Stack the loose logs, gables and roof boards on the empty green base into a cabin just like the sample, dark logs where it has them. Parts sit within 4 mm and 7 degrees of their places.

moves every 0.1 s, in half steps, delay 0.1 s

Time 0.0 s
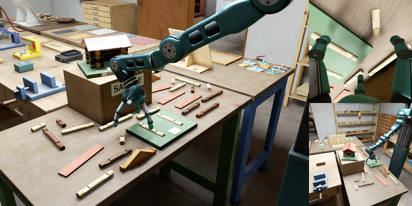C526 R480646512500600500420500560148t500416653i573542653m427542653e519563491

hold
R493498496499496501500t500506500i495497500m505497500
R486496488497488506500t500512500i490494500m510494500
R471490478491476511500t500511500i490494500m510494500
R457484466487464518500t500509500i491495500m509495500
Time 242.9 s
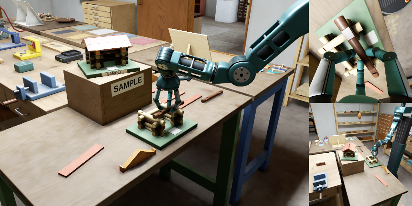C526 R515632514501600501478501403026t500479651i520511652m482510651e575580482

Rm503500499
Rm503500499
R500502500m503500499
R499508502m503500499
R496516502i493496497m503500499
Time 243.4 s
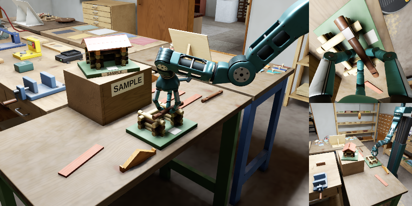C526 R514633514500600500478500403026t500479651i520511652m482510651e575580482

R499514502m503500499
R500510500m503500499
R500506500t500501500i494497498m503500499
R500504500m503500499
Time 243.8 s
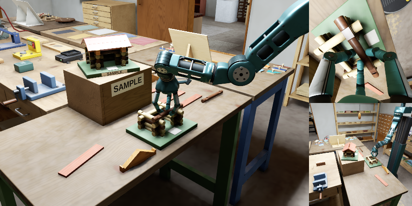C526 R514636514500600500478500403026t500479651i520511652m482510651e574580482

R502502501m503500499
Rm503500499
Rm503500499
R499500502i493496497m503501499
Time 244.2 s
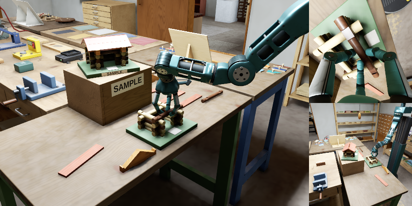C526 R514636514500600500478500403026t500479652i520511652m482510651e574580482

R497500500m503501499
R496500499i494496497m503501499
R500500497m503501499
R503502497m503501499
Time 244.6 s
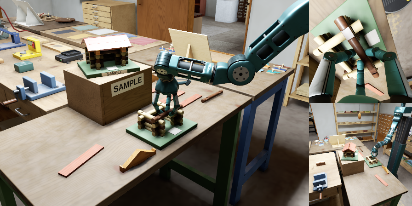C526 R513636514500600500478500403026t500479652i520511652m482510651e574579482

R503504497m503501499
R500504500m503501500
R502502501500498500500m503501500
Rm503501500
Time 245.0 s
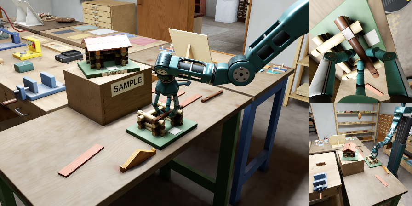C526 R514637514500600500478500403027t500479652i520511652m482511651e574580482

Rm503501499
Rm503501499
R500502500i496497498m502500499
Rt500501500i499499500m501500500
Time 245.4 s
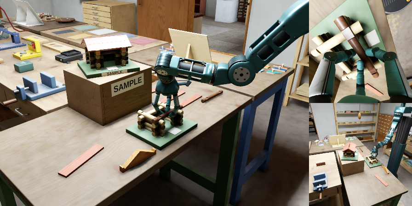C526 R514637514500600500478500402026t500479652i520511652m482511651e574580482

Rt500499500i501500500m499500500
Rt500498500m498501500
Rt500497500i501501500m498501500
R500500500t500497500i502501500m497502500
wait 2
Rt500497500i502501500m497502501
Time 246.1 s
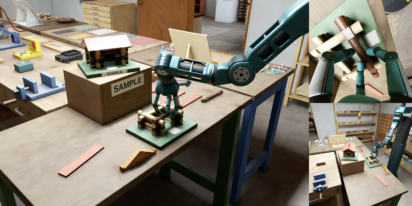C526 R514637514500600500478500402034t500475652i522513652m479512651e574580482

R499494502t500495500i503502500m496502501
R499488502
R499480502
R503474503
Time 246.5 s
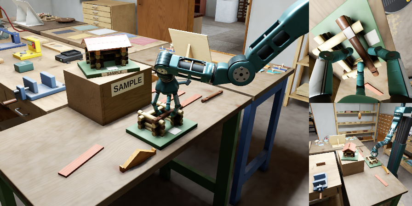C526 R514636514500600500479500402041t500471652i525515652m475514652e574580482

R517464517
R538460535
R564466558500502500500
R585476576
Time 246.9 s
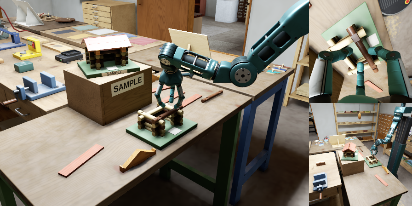C526 R519628519500600500478500402042t500470652i526515652m475515652e577581484

R596486588
R598492592498502499500
R599496593
R599498591
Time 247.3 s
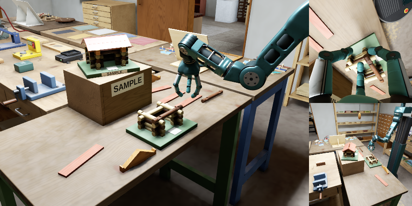C526 R540625539500600499477499403042t500470652i526515652m475515652e589587490

R597500589
R599500591503502500500
R599502591
R599504591501502498500
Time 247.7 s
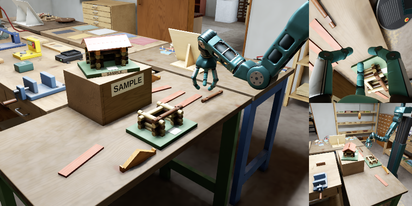C526 R562625558500600500476500403042t500470652i526515652m475515652e599589496

R598512592
R596522591500502500500
R591542584
R582560576503502500500
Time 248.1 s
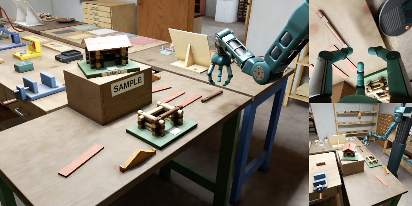C526 R583629578500600499475499403042t500470652i526515652m475515652e607588504

R559572554
R534572532
R514558515
R502540504
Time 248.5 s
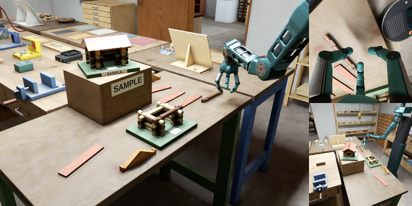C526 R594643589500600499474499403042t500470652i526515652m475515652e611587509

R498522499
hold
hold
hold
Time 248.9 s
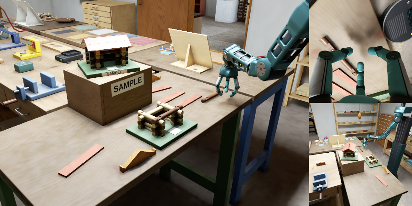C526 R594647589500600500474500403042t500470652i526515652m475515652e612587509

B504500500
B517500500
B532500500
B541500500
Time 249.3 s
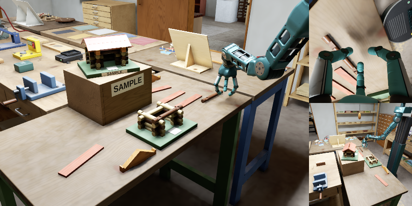C526 R590646592499600501474501403042t500470652i526515652m475515652e606587514

B541500500
B532500500
B515500500
hold
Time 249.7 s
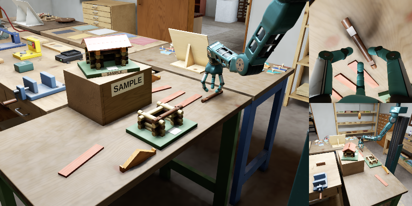C526 R578649604501600499474500403042t500470652i526515652m475515652e597587522

hold
hold
hold
hold
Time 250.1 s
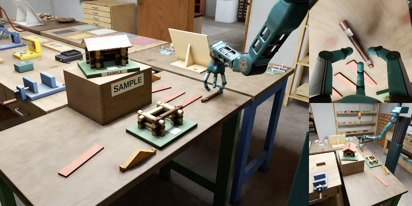C526 R581647601500600501474500403042t500470652i526515652m475515652e597587523

hold
hold
hold
hold
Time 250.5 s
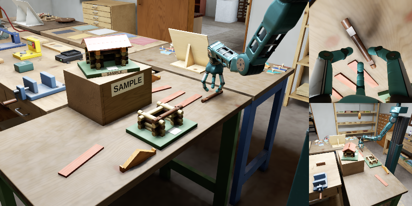C526 R579648602500600500474500403042t500470652i526515652m475515652e597587523

R497518497
R492536501
R493542502
R499536502
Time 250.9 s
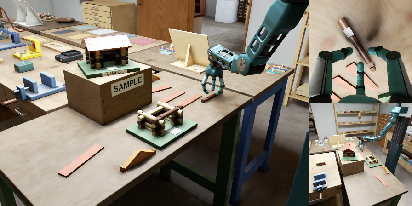C526 R579652602500600500474500403042t500470652i526515652m475515652e597587523

R503524497
R503514497t500502500i498499500m502499500
Rt500507500i493496500m507496500
Rt500511500i491495500m509495500
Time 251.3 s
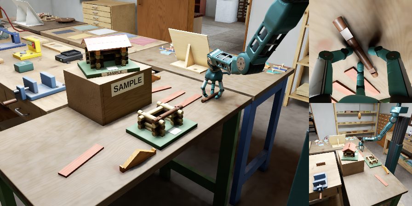C526 R579657602500600500474500403040t500472652i525514652m476514652e596586524

Rt500502500i496498499m504498499
Rt500500501i499500500m501499500
Rt500504500
Rt500504499i495497499m505497499
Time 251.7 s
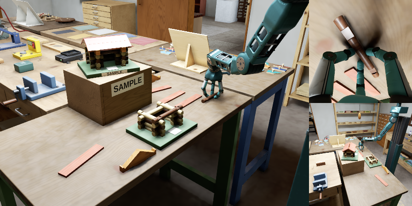C526 R579657602500600500474500403030t500477653i521512653m481511652e596586524

Rt500505498i493496497m506496497
Ri494496498m505497499
R500498500t500502499m504498499
R500488500
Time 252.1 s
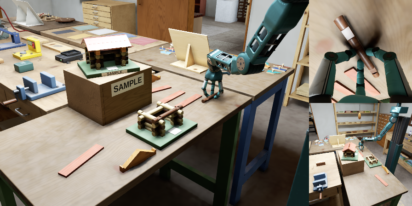C526 R579657602500600500474500403025t500480652i520512653m483510652e596586524

R500474497
R497454495
R491434489
R471416475
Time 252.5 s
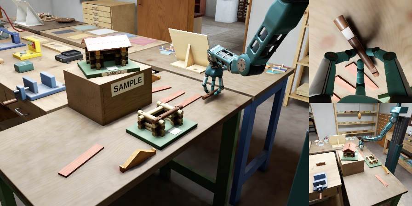C526 R579650601500600500474500403025t500480652i520512653m484509652e597587522

R451408455t500502499i493496497m504498498
R430422434t500503499
R413444420i492496497
R405468411497498500500
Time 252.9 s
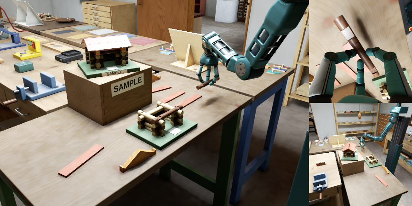C526 R567632590500600501474501403024t500481652i520512653m484509652e594589517

R401482409
R400492408m504498498
R398498407498498499500
R399500405
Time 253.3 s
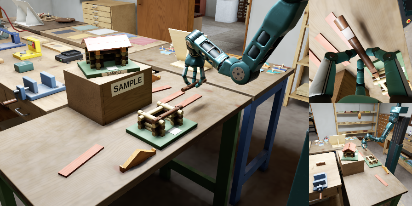C526 R546628570500600501475501403024t500481652i520512653m484509652e587590509

R401500407499498502500
R400500408
R401500409
R402504408497498500500
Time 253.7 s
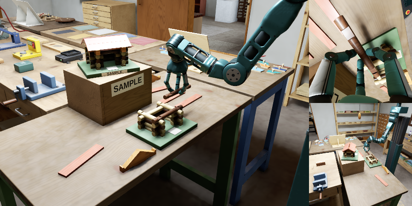C526 R524628550500600501476501403024t500481652i520512653m484509651e578588503

R405506411
R416506423
R434508438
R456512459
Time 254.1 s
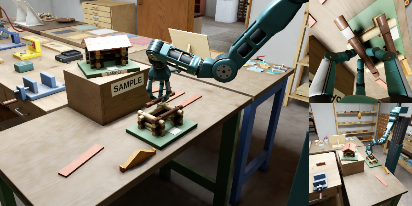C526 R503630530500600500477500403024t500481652i520512653m484509651e562581497

R474514478
R489508491
R498502499500498500500
hold
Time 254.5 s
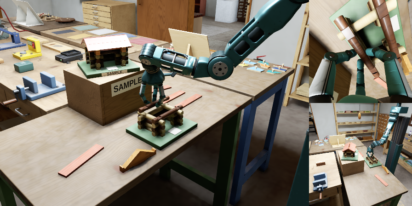C526 R500632527500600500477500403024t500481652i520512653m484509651e560580496

hold
R499508502500502500500
R497516503500504500500
R497516503
